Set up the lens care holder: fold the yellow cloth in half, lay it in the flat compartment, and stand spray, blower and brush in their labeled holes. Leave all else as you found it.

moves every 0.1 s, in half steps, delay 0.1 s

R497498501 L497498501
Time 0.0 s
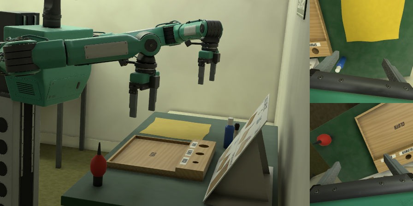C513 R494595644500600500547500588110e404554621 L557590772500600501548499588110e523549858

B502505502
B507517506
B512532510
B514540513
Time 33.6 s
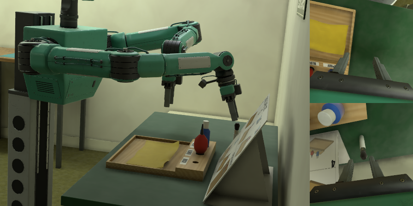C513 R582611711532594492524500597040e477564680 L519611745500600500525500597060e540544835

hold
hold
hold
hold
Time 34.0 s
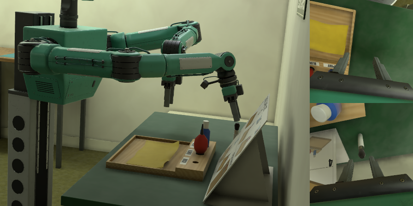C513 R582611711533594492524500597040e477564681 L519611745500600500525500597060e540544835

R497498498
hold
R497498498
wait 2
R497502501
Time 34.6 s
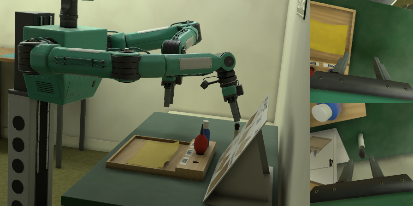C513 R582611710533594492524500597040e477564681 L519611745500600500525500597060e540544835

R499514502
R502532501
R503558502
R506578501
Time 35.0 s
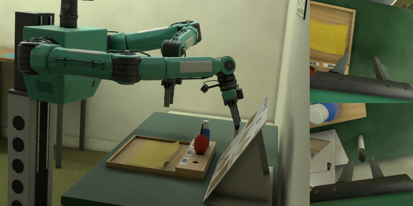C513 R583616711533594492524500597040e477566681 L519611745500600500525500597060e540544835

R503574502
R501558503
R499536502
R497518501
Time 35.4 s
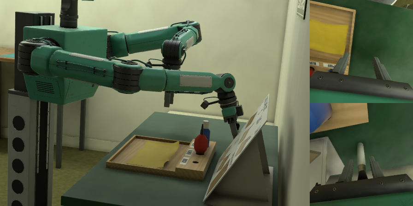C513 R584631711533594492524500597040e478574683 L519611745500600500525500597060e540544835

R497506501
hold
R497498501
R497498501500500500475
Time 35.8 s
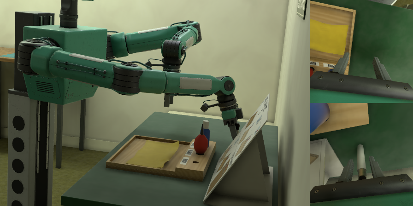C513 R584633711533594492524500597040e478575683 L519611745500600500525500597060e540544835

hold
hold
hold
R497496498
R497486498
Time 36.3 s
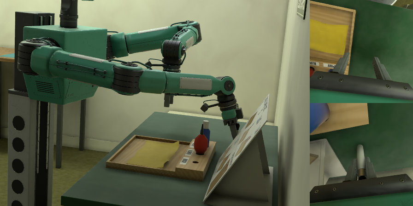C513 R584633711533594492524500597018e478575683 L519611745500600500525500597060e540544835

R493472496
R483450490
R469434477
R454426464
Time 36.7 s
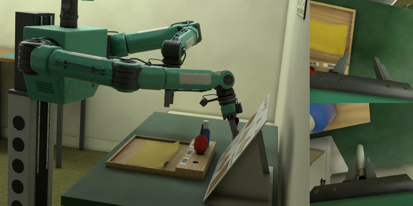C513 R581624709533594492524500597018e476570678 L519611745500600500525500597060e540544835

R444430453
R444438442
R450450431
R458466418
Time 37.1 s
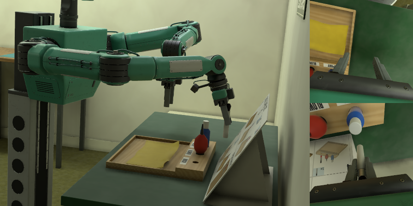C513 R571612698534594492524500597018e468565667 L519611745500600500525500597060e540544835

R464478407
R466486404
R461494408
R449508417
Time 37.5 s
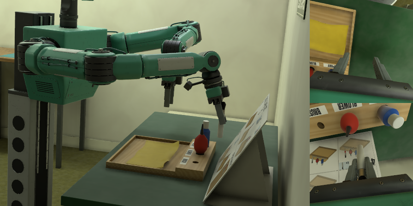C513 R562608676533594492523500597018e455563653 L519611745500600500525500597060e540544835

R438522427
R431532436
R428538444
R438542455
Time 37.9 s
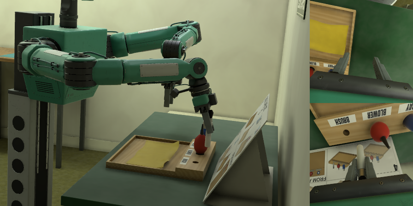C513 R550613663533594492524500597018e444565644 L519611745500600500525500597060e540544835

R455540467
R473530482
R489520496
hold
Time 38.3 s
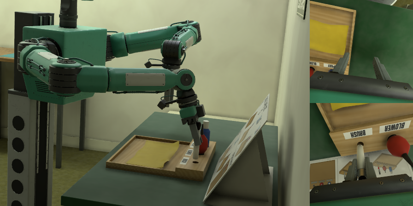C513 R542621657533594492524500597018e433570638 L518611745500600500525500597060e540544835

R499500502
hold
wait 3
R500498504
hold
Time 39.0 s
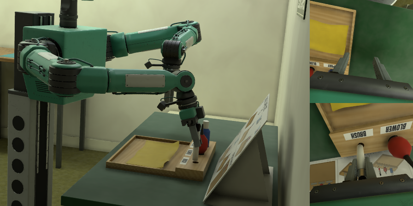C513 R542622657533594492524500597018e433570638 L519611745500600500525500597060e540544835

R500496504
hold
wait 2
R499500502
R501504503
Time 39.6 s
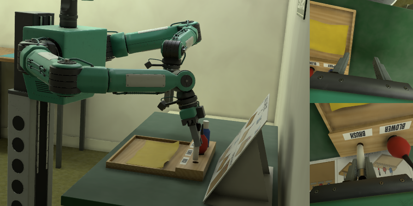C513 R542622657533594492524500597018e433570638 L519611745500600500525500597060e540544835

R500506504
R500506504
R499508502
R499508502
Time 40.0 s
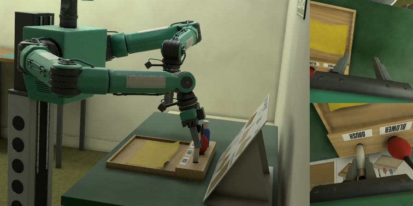C513 R542624657533594492524500597018e434571638 L519611745500600500525500597060e540544835

R499508502
R498508503
R498508503
R499506502
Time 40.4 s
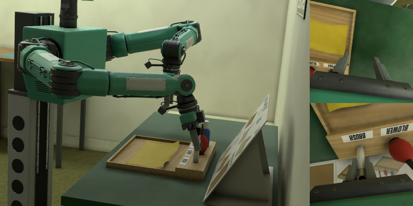C513 R542626657533594492524500597018e434572638 L519611745500600500525500597060e540544835

R499508502
R499508502
R497508501
R497508501
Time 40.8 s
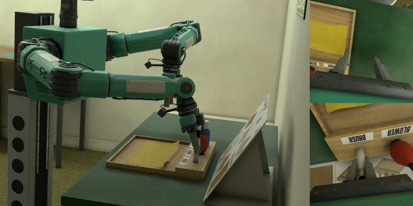C513 R543628657533594492524500597018e434573638 L519611745500600500525500597060e540544835

R498508503
R498508503
R499508502
R499508502
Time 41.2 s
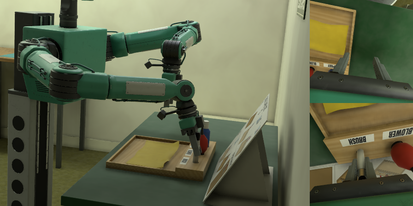C513 R542630657533594492524500597018e434574638 L519611745500600500525500597060e540544835

R499506502
R499498502
hold
hold
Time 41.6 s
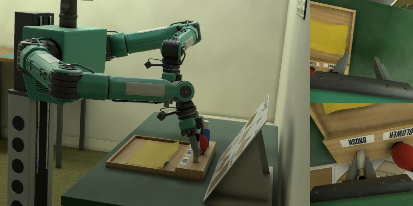C513 R542631657533594492524500597018e434574638 L518611745500600500525500597060e540544835

hold
hold
hold
R499498502500500500520
hold
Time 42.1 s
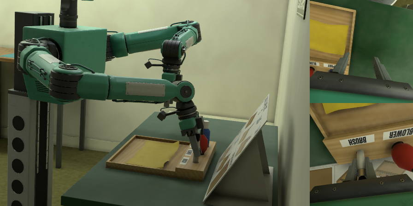C513 R542631657533594492524500597020e434574638 L519611745500600500525500597060e540544835

hold
hold
R496496502
R488492505
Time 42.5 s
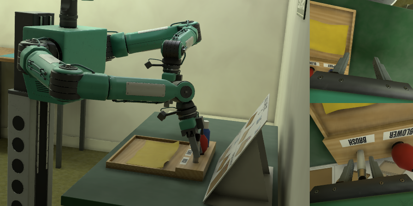C513 R542631657533594492524500597038e434574638 L519611745500600500525500597060e540544835

R478484506
R460472509
R443460511500500500540
R429454507500502500540
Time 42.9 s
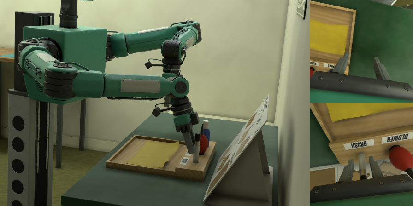C513 R534625659533594492524500597050e427572635 L519611745500600500525500597060e540544835

R422450503500500500530
R419452499
R425456498
R444466497
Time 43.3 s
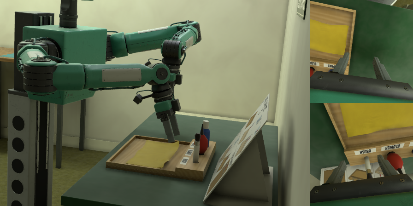C513 R518616659534594492524500597080e412568630 L518611745500600500525500597060e540544835

R462476498
R481488501
R495494501
hold
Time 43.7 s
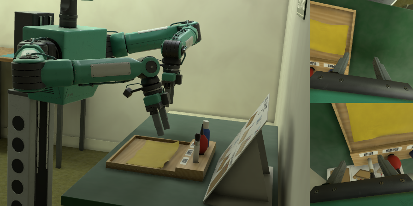C513 R513613658533594492524500597080e408567629 L519611745500600500525500597060e540544835

hold
R498498503
hold
hold
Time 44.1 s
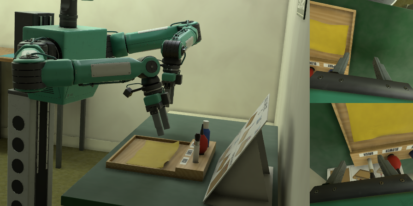C513 R513613658533594492524500597080e408567629 L518611745500600500525500597060e540544835

hold
hold
hold
hold
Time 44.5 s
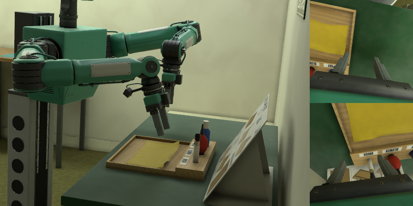C513 R513613658533594492524500597080e408567629 L518611745500600500525500597060e540544835

done
